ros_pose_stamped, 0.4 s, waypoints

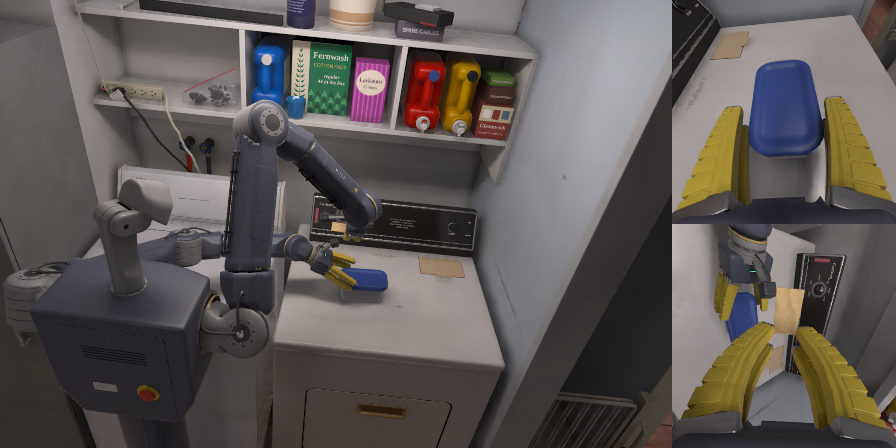R 539 -438 1225, 67 8 -74, 74 -1 67, 26. L 588 -460 1000, 10 -88 -47, -99 -11 0, 93. Camera -648 -434 2028, 83 3 -55, 10 -99 8
right_pose: {position: {x: 0.5387, y: -0.4382, z: 1.2254}, orientation: {x: 0.652, y: 0.667, z: 0.281, w: 0.226}}
right_gripper: {position: 0.0258}
left_pose: {position: {x: 0.5879, y: -0.4603, z: 1.0003}, orientation: {x: 0.639, y: -0.571, z: 0.385, w: 0.343}}
left_gripper: {position: 0.0930}

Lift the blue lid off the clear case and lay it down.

right_pose: {position: {x: 0.5565, y: -0.4306, z: 1.2438}, orientation: {x: 0.591, y: 0.699, z: 0.304, w: 0.263}}
right_gripper: {position: 0.0223}
left_pose: {position: {x: 0.5886, y: -0.4595, z: 1.0171}, orientation: {x: 0.639, y: -0.570, z: 0.385, w: 0.343}}
left_gripper: {position: 0.0832}
